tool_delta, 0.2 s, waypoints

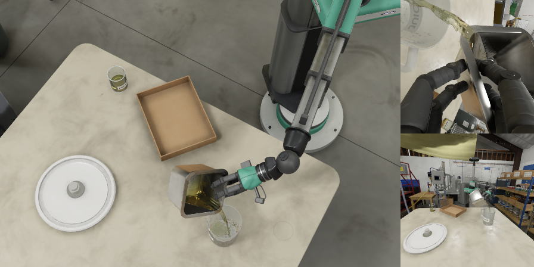R 33 1594 556, -87 44 -22, -38 -89 -27, 0, tips 19 -4 145, 18 9 147, -18 9 146, -18 -6 145. Camera 2738, -1 90 43, 100 1 0

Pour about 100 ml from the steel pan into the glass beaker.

R500505496498498497501t500517491i500471483m500474484r500525486
